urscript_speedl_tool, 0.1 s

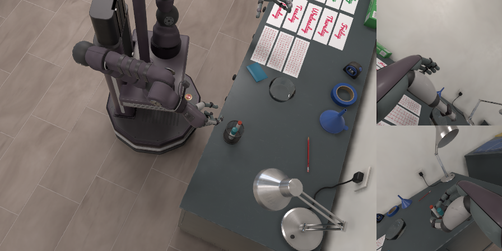R 187 1232 564, 80 50 35, 40 -1 -91, 15, tips 15 19 139, 15 64 141, 6 35 80, -9 32 70, -22 32 63. L 432 1171 1016, 15 1 -99, -95 30 -14, 114, tips 15 24 137, 21 -109 141, 4 -109 141, -13 -110 136, -28 -111 118. Camera 2271, 5 92 38, 100 -6 0

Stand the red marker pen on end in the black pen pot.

speedl(in_tool([0.000, -0.002, -0.005, 0.00, 0.00, 0.00]), a=5) # right
rq_move(221) # right
set_thumb([0.000, 0.000, 0.000]) # right
set_index([0.000, 0.000, 0.000]) # right
set_middle([0.000, 0.000, 0.000]) # right
set_ring([0.000, 0.000, 0.000]) # right
set_little([0.000, 0.000, 0.000]) # right
speedl(in_tool([0.000, 0.000, 0.000, 0.00, 0.00, 0.00]), a=5) # left
rq_move(0) # left
set_thumb([0.000, 0.000, 0.000]) # left
set_index([0.000, 0.000, 0.000]) # left
set_middle([0.000, 0.000, 0.000]) # left
set_ring([0.000, 0.000, 0.000]) # left
set_little([0.000, 0.000, 0.000]) # left
